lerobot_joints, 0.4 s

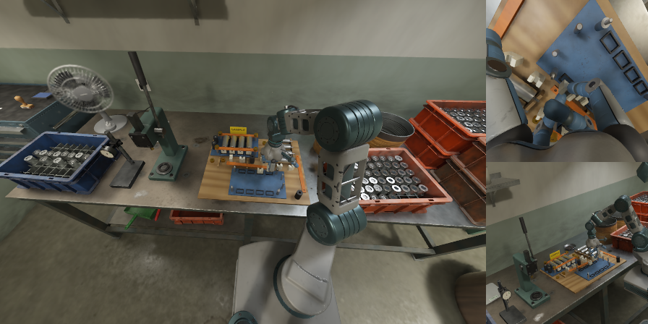R joints 27 -52 19 113 0 49 -66, 528 72 901, -1 -1 -100, -1 100 -1, 84, tips 0 -126 136, 14 0 157, 0 -24 99, -14 0 157. Torso joints 576. Base. Head 4 50. Camera 17 170 1543, 64 5 -77, 8 -100 0
{"j1.pos": 27.4, "j2.pos": -52.3, "j3.pos": 18.5, "j4.pos": 113.0, "j5.pos": 0.2, "j6.pos": 49.1, "j7.pos": -65.7, "grip.pos": 52, "thumb_x.pos": 0.0, "thumb_y.pos": -126.2, "thumb_z.pos": 135.6, "index_x.pos": 13.8, "index_y.pos": 0.0, "index_z.pos": 157.0, "middle_x.pos": 0.0, "middle_y.pos": -23.6, "middle_z.pos": 98.5, "ring_x.pos": -13.9, "ring_y.pos": 0.0, "ring_z.pos": 156.9, "t1.pos": 576.2, "forward.pos": 0.0, "left.pos": 0.0, "turn_left.pos": 0.0, "pan.pos": 4.5, "tilt.pos": 50.4}

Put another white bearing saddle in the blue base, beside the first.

{"j1.pos": 27.6, "j2.pos": -52.4, "j3.pos": 19.7, "j4.pos": 114.0, "j5.pos": 0.2, "j6.pos": 46.5, "j7.pos": -65.2, "grip.pos": 52, "thumb_x.pos": 0.0, "thumb_y.pos": -126.5, "thumb_z.pos": 135.2, "index_x.pos": -0.3, "index_y.pos": 0.0, "index_z.pos": 149.3, "middle_x.pos": 0.0, "middle_y.pos": -23.5, "middle_z.pos": 99.2, "ring_x.pos": 0.3, "ring_y.pos": 0.0, "ring_z.pos": 149.3, "t1.pos": 576.3, "forward.pos": 0.0, "left.pos": 0.0, "turn_left.pos": 0.0, "pan.pos": 4.4, "tilt.pos": 50.4}
